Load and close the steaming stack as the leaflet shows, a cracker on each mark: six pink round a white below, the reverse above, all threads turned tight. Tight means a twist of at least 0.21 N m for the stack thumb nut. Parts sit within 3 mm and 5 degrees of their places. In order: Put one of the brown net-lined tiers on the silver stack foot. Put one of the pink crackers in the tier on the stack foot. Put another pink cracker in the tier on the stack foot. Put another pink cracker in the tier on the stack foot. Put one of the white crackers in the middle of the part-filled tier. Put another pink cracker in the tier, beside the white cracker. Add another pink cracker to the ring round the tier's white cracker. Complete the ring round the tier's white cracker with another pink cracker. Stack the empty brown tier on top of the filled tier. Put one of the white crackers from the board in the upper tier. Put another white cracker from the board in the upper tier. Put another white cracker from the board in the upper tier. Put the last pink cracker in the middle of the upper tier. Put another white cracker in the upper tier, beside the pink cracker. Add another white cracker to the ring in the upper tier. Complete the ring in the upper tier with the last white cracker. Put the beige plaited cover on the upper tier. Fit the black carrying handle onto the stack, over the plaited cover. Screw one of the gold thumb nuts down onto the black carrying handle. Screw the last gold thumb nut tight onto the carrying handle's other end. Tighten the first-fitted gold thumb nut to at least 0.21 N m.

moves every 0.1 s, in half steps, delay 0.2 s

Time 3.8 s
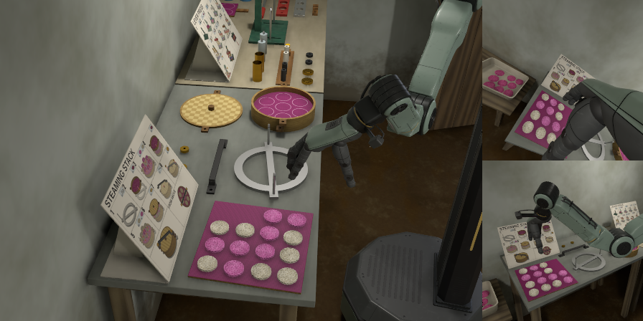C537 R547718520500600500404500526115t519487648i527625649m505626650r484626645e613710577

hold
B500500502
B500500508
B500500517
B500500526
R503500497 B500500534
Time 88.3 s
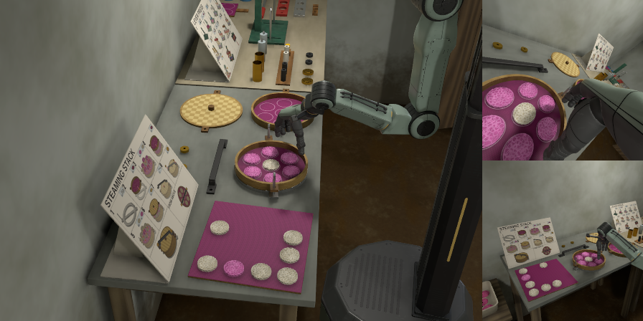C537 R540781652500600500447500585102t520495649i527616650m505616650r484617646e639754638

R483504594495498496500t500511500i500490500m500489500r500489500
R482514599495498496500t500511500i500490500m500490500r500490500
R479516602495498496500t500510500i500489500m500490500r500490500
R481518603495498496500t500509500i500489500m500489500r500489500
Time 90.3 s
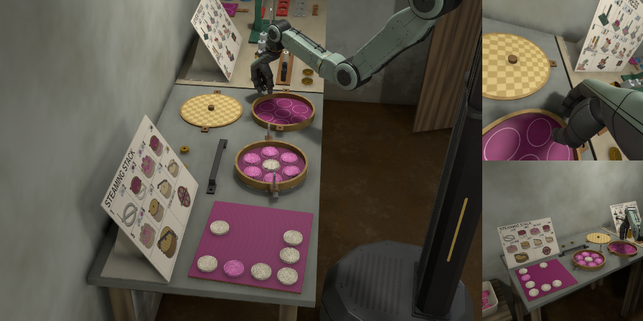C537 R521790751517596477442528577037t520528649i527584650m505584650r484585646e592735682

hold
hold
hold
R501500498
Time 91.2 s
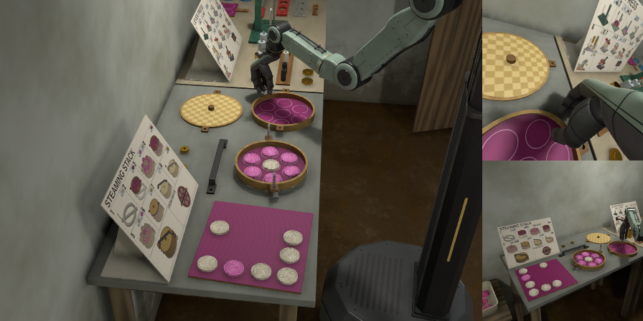C537 R522791751516596478442527577037t520528649i527584650m505584650r484585646e592735681

R501536496
R500530497t500503500i500499500m500497500r500498500
R501520498t500505500i500495500m500496500r500495500
R500508500t500501500i500499500m500499500
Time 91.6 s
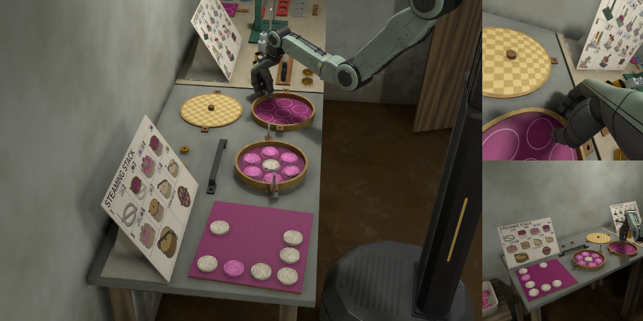C537 R522797751517596478442528577036t520528649i527584650m505584650r484584646e593736680

R500502500t500507498i500497499m500498499
Rt500501500i500499500m500499500
Rt500504499i500498500m500498499r500498500
Rt501514496i500492498m500495498r500496500
Rt500501500i500499500m500497500r500497500
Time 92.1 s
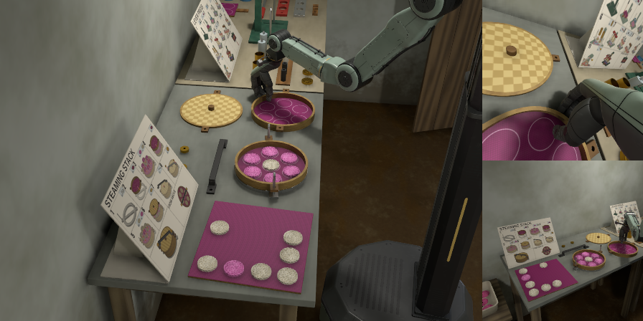C537 R522799751516596478442527577027t520534648i527580650m505580650r484580646e593736680

Rt499499502i500498501m500497501r500495500
Rt499496502i500504501m500497501r500495500
Rt500501501m500495500r500495500
Rt500505500m500501500r500494500
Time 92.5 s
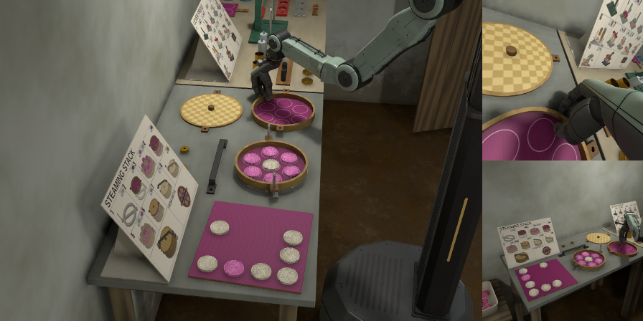C537 R522799751516596478442527577020t519537648i527577650m505576650r484574646e593736680

Rr500495500
Rt500505500i500501500r500494500
Rt500504500r500494500
Rt500504500r500499500
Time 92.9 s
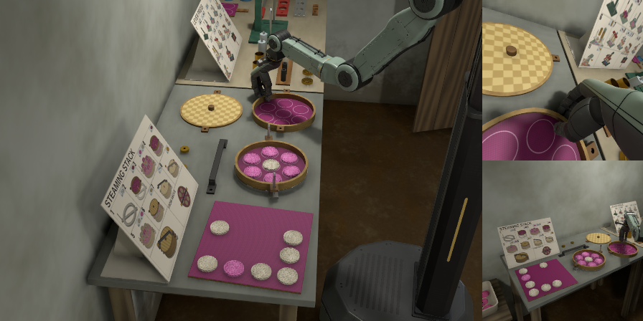C537 R522799751516596478442527577017t519542649i527580650m505576650r484568646e593736680

Rt500504500i500501500r500501499
Rt500504500
Rt500504499i500499500m500499500r500508500
Rt502517493i500490498m500494498
Rt504529486i500482495m500490496
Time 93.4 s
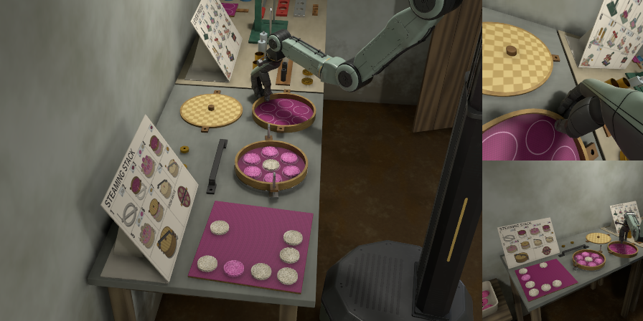C537 R522799751516596478442527577014t520546649i527581650m505577650r484566645e593736680

Rt504531483i500482493m501489495r500502500
Rt504528485i500485494r500499499
Ri499484495m501489496r501494498
Rr501495498
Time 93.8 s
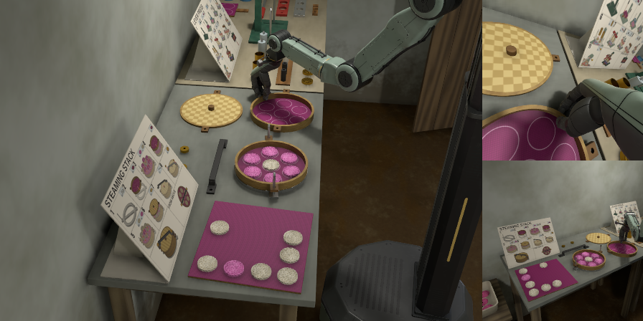C537 R522799751516596478442527577002t521554646i527575648m505575649r484573646e593736680

hold
Ri500483494
hold
hold
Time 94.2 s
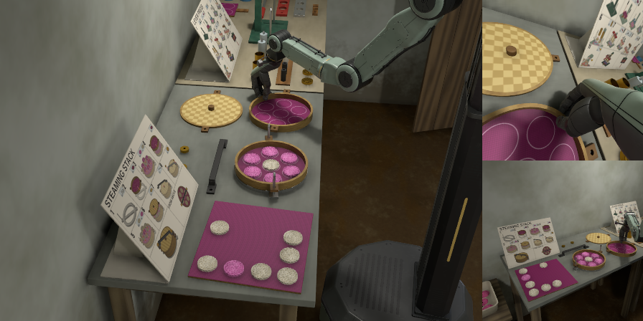C537 R522799751516596478442527577002t521554646i527575649m506574649r485568643e593736680

hold
hold
R503498500
hold
R500498500
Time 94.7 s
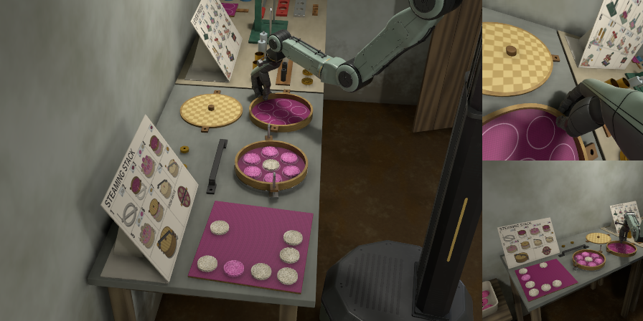C537 R522799751516596478442527577002t521554646i527575649m506574649r485568643e593736680

Rt502528486m500489495
hold
R500486500497500497500
R500466500492500494500
R499442502491500492500
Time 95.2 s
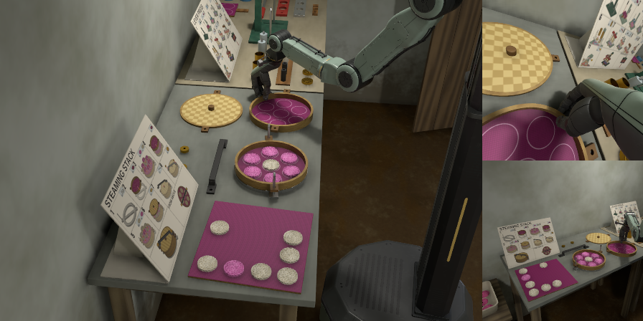C537 R522799751516596478442527577002t521554646i527575649m505574649r485568643e593736680

R499422502
R500406500497498497500
R499394494
R495400475
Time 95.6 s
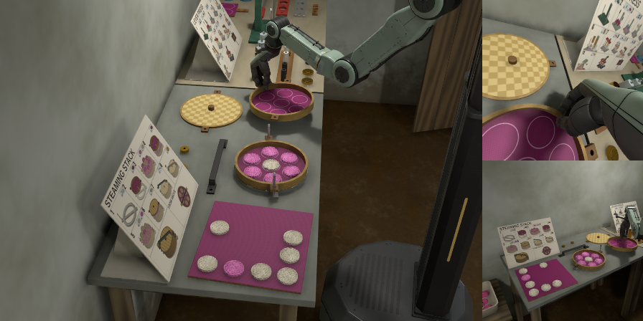C537 R522782751519595475443532576002t521554647i527575649m505574649r485568643e590733683

R489418444497498497500
R483440416497494497500
R478460400497494497500
R479474393497494497500
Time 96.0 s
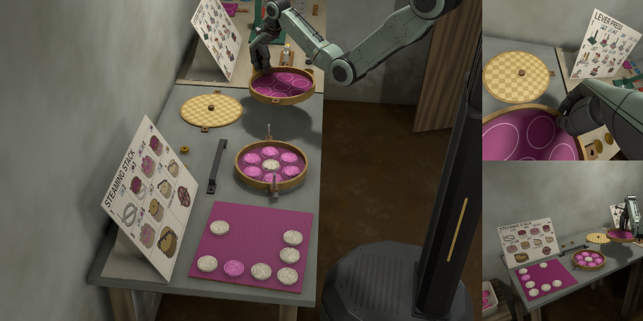C537 R520764740520595475441532574002t521554647i527575649m505574649r485568643e588733680

R479480390498492499500
R479486390497492497500
R479492390497494497500
R477496389496494499500
